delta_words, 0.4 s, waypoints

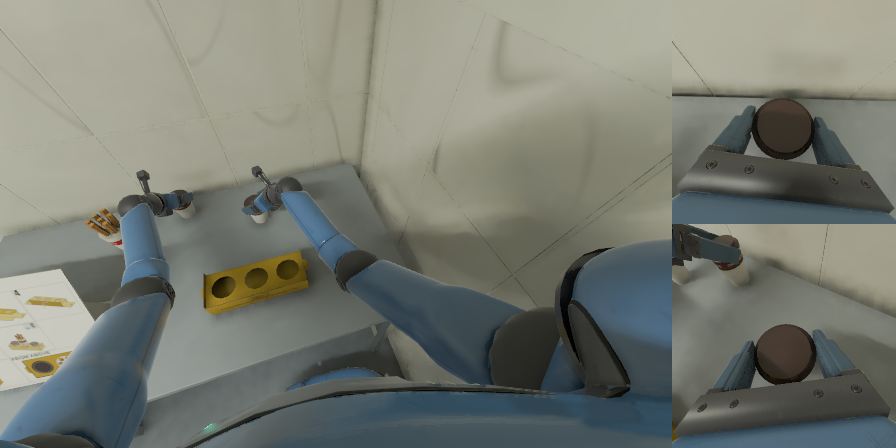R -285 665 582, -68 64 35, 46 0 89, 76. L -562 667 605, -10 64 76, 99 0 13, 75. Base. Camera 1602, 0 81 59, 100 0 0

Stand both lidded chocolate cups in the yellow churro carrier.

R right 10 up 41 near 15 tipaway 0 close 3 L right 25 up 45 near 32 cw 4 close 2
